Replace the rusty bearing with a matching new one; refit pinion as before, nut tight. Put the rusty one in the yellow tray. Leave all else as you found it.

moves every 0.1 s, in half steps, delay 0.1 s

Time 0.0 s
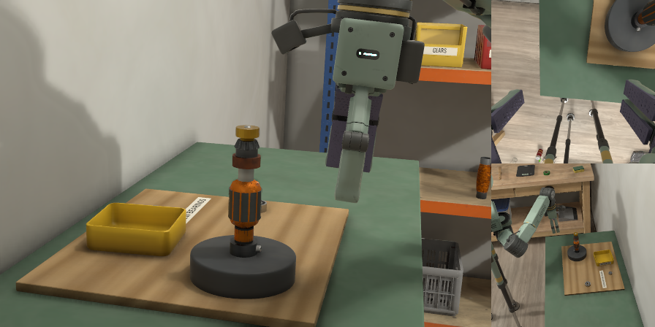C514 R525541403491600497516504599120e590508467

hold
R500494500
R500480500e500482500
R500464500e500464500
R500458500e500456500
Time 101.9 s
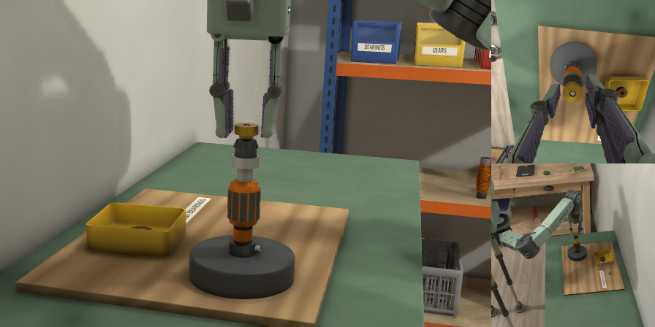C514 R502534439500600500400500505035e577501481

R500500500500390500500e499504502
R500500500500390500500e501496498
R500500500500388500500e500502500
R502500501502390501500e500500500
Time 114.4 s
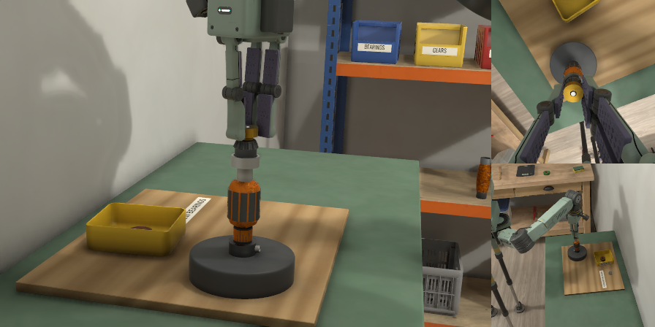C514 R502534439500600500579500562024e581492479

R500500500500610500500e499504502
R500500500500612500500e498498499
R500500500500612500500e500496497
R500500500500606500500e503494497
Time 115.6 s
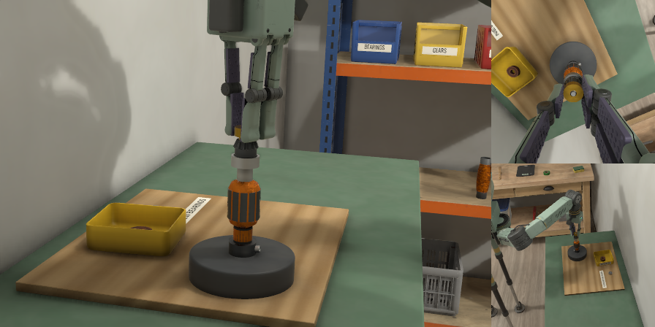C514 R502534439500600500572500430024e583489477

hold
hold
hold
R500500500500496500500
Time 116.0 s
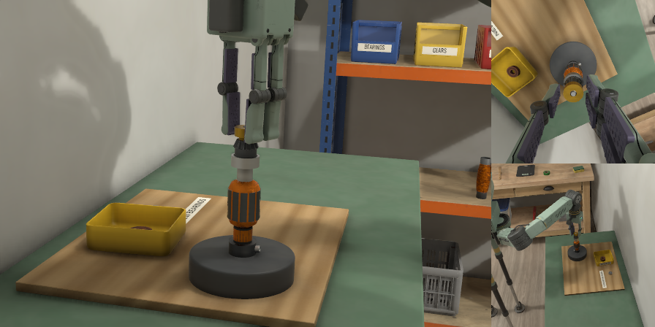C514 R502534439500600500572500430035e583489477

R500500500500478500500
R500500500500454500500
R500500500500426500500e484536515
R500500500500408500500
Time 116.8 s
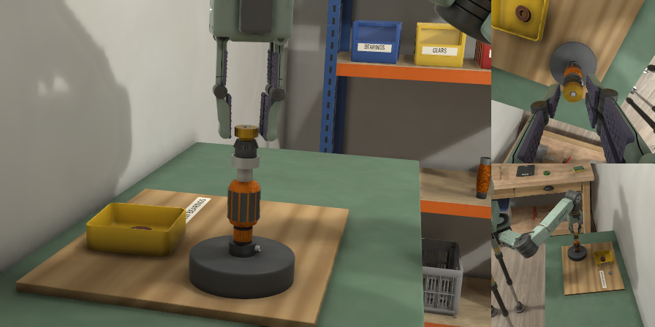C514 R502534439500600500595500532035e577501482

R500502500500394500500e497504500
R500500500500394500500e501494498
R500500500500396500500
R500500500500398500500e501496498
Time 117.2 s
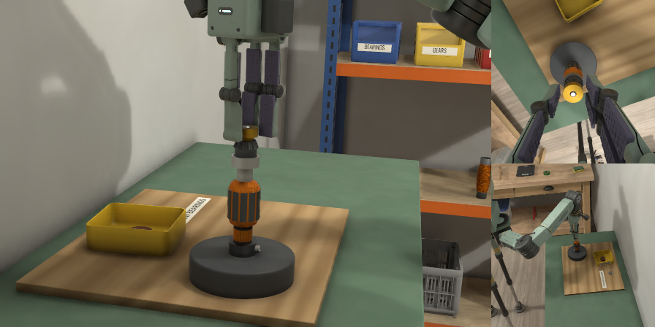C514 R502534440500600500544500590035e577502482

R500500500500418500500
R500498500500442500500
R500500500500468500500
R500502500500490500500
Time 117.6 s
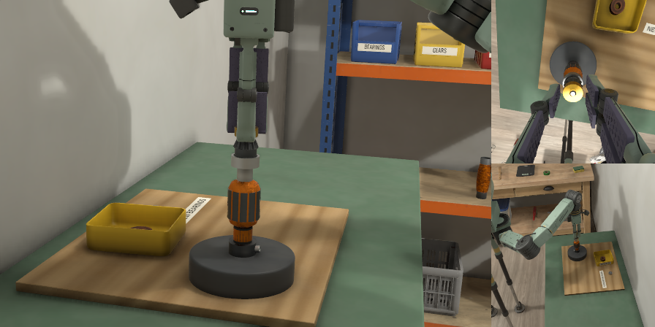C514 R502534439500600500500500600035e576502482

R500500500
hold
R500500500500500500477
hold
hold
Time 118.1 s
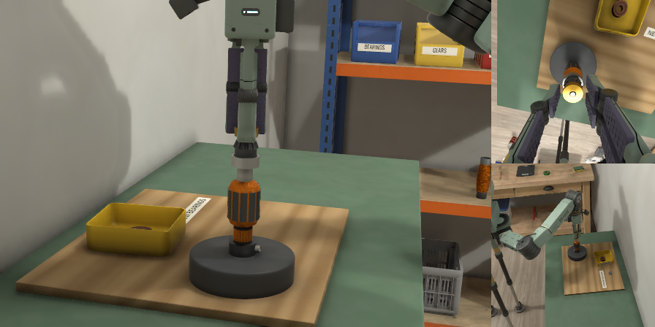C514 R502534439500600500498500600035e576503482

hold
hold
hold
hold
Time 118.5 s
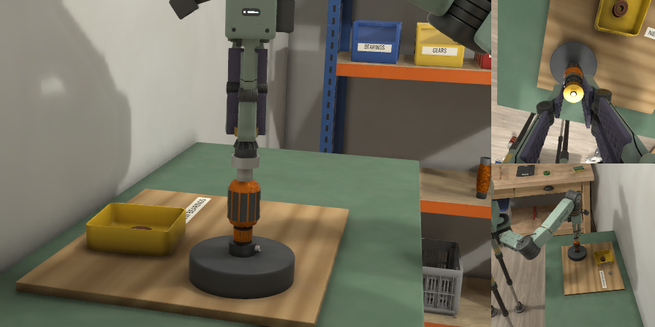C514 R502534439500600500498500600024e576503482

hold
R499500502500504500500
R499500502500522500500
R500500500500546500500
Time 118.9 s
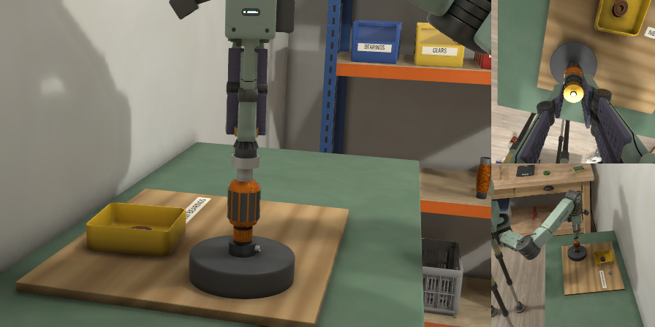C514 R502534439500600500501500600024e576502482

R500500500500574500500
R500500500500594500500
R500500500500606500500
R500500500500604500500
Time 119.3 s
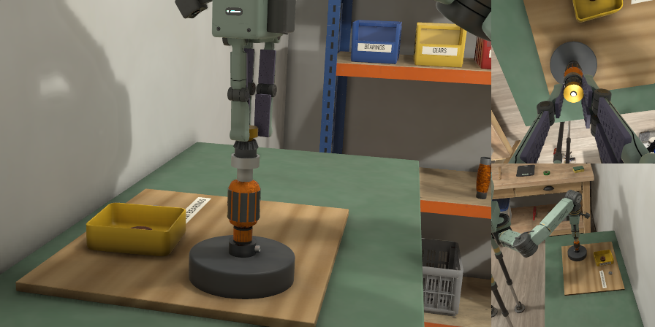C514 R502534439500600500557500582023e580495480

R500500500500604500500e507484495
R500500500500600500500e497506503
R500500500501586498500e495512503
R500500500500564500500
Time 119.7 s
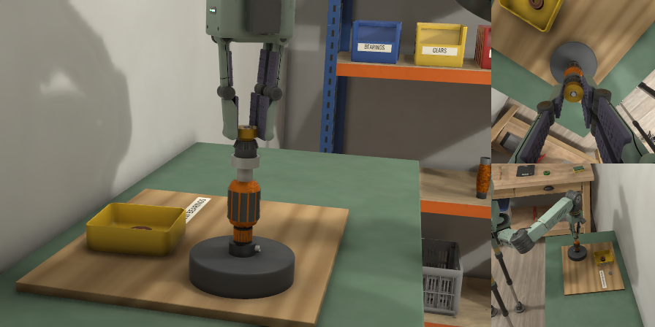C514 R502534439500600500596500529023e581493479

R500500500500554500500
R500500500501556498500e500494497
R500500500500554500500e493510505
R500500500498548499500
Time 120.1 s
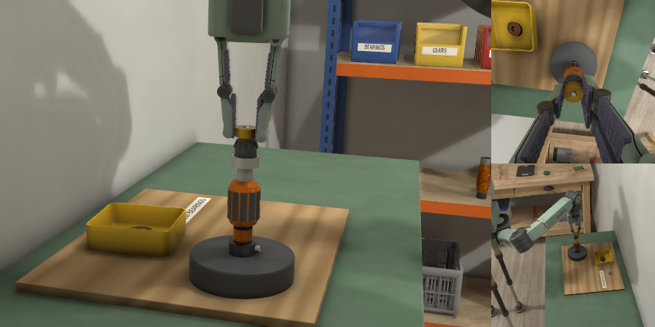C514 R502535439500600500598500479023e581493479

R500500500498544499500
R500500500500538500500
R500500500500524500500
hold
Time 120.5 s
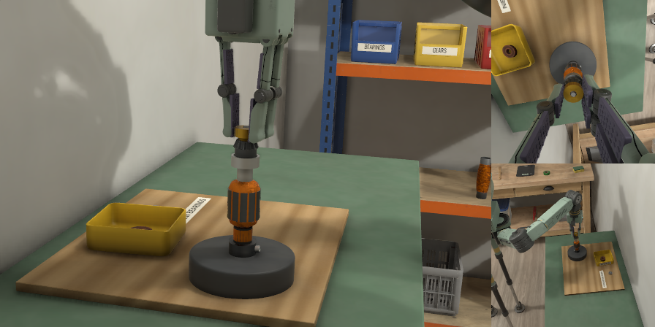C514 R502535439500600500588500453024e582490478

R500500500500504500500
hold
R500500500500502500536
hold
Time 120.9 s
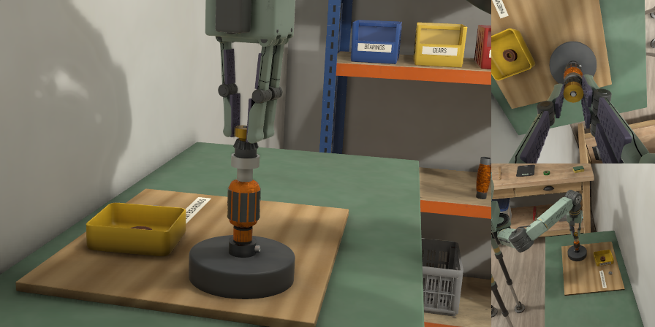C514 R502535439500600500587500451023e582490478

hold
hold
hold
hold
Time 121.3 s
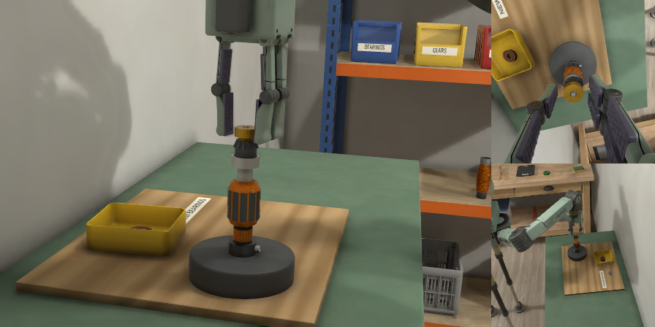C514 R502535439500600500587500451046e582490478

hold
hold
R500498500
R500490500
R500480500
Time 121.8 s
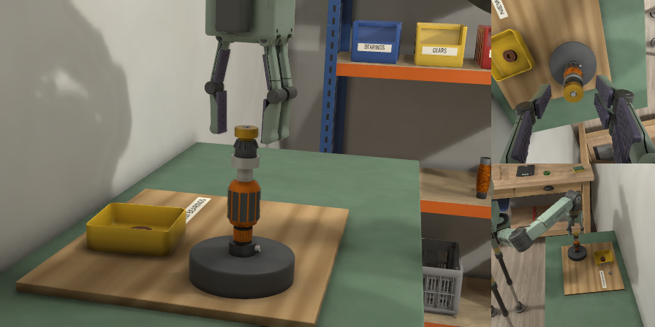C514 R502534439500600500587500450059e582490478

R500464500498500506500
R504450501493500515500e526500507
R519446509489500525500e557512520
R535454517485500529500e585524531
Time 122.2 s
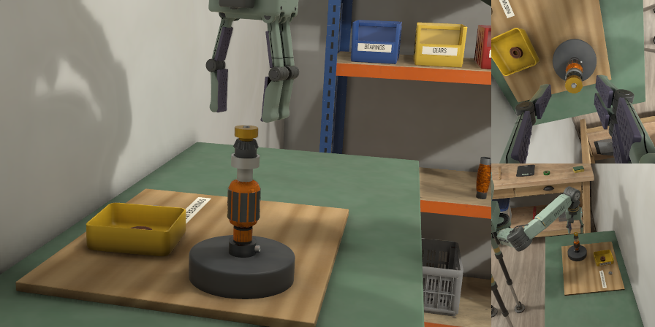C514 R502525440492600496587505450060e588490480

R550466525484500531500e602542538
R559478530484500534500e611560537
R562484529484500534500e611572530
R563484531484500531500e605582522
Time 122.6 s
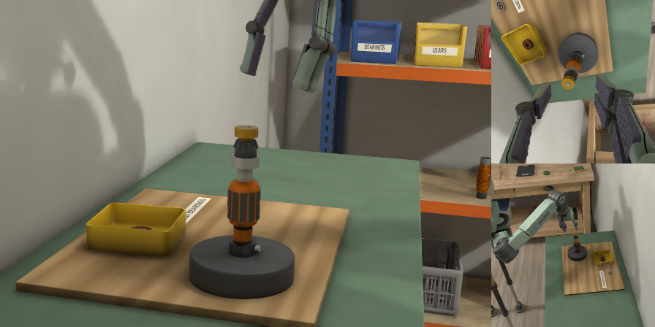C514 R514519445468594485583521449059e612502487

R559486527484500531500
R550488525484500531500
R535490517486500525500
R521494510489500519500
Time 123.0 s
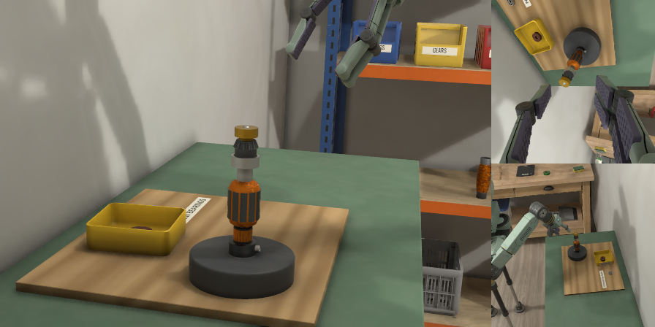C514 R526516451447581475577534445060e630519489

R507498504
R502500501
R500500500500500500500
hold
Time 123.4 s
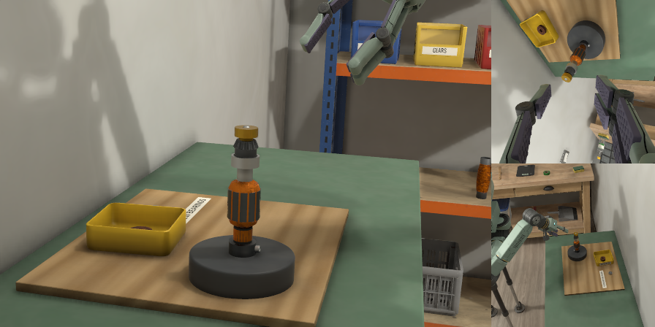C514 R527515452442577472575536444059e632523488

hold
hold
hold
hold
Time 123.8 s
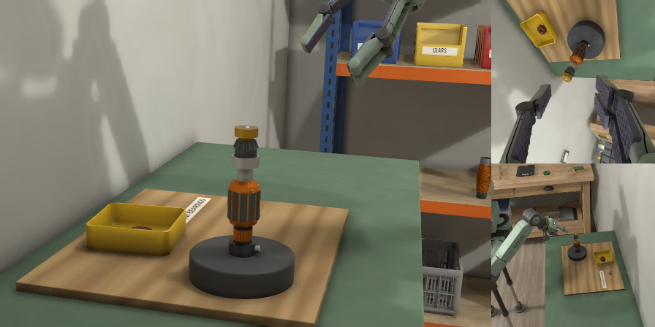C514 R527515452442576472574537444060e632523488

hold
hold
hold
hold
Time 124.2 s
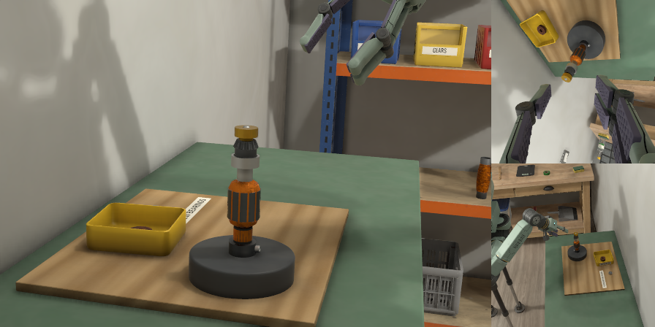C514 R527515452442577472574536444060e632523488

done
